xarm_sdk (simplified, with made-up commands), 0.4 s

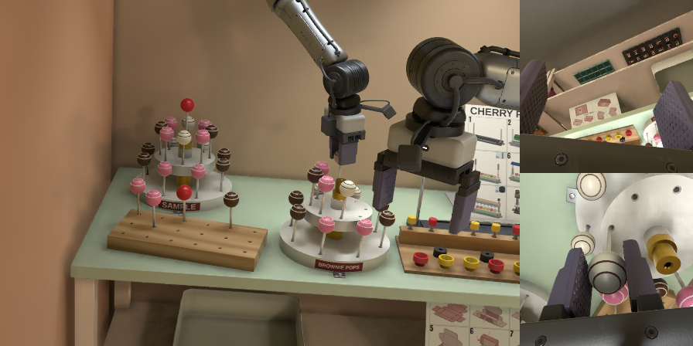R 0 -329 193, -10 3 -99, 50 86 -3, 30. L 561 100 365, 0 0 -100, 0 -100 0, 94. Base. Camera 1417 456 724, -77 -54 -34, -60 80 8
right.set_servo_cartesian([-0.1, -329.4, 192.9, -178.4, -5.9, 149.6])
right.set_gripper_position(274)
left.set_servo_cartesian([560.7, 100.4, 365.5, -180.0, 0.0, 0.0])
left.set_gripper_position(850)
base.move(0.0, 0.0, 0.0)

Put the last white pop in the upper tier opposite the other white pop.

right.set_servo_cartesian([1.9, -330.1, 191.2, -178.4, -5.9, 149.6])
right.set_gripper_position(269)
left.set_servo_cartesian([560.7, 100.3, 365.8, -180.0, 0.0, 0.0])
